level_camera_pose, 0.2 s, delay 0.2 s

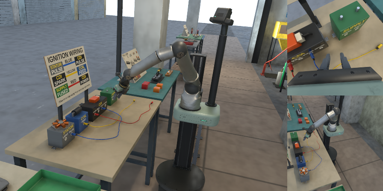R -151 639 1593, -37 87 32, 66 0 75, 32. Camera 1585, 2 36 93, 100 -6 0
R462660648463587532566500575032

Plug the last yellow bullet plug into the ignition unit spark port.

R478662671480587546592500540037
